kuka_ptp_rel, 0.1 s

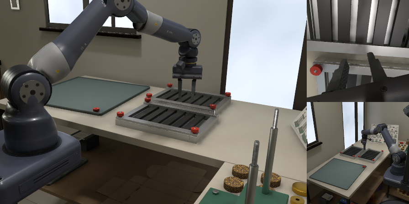R joints 25 55 53 -1 72 133, 594 -256 84, -1 -1 -100, -36 93 0, 38. Torso joints 511. Base. Camera -517 -711 445, 84 45 -31, 48 -88 1

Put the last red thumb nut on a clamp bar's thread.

PTP_REL {A1 -0.84, A2 -1.56, A3 2.95, A4 -0.02, A5 -1.43, A6 -4.14}
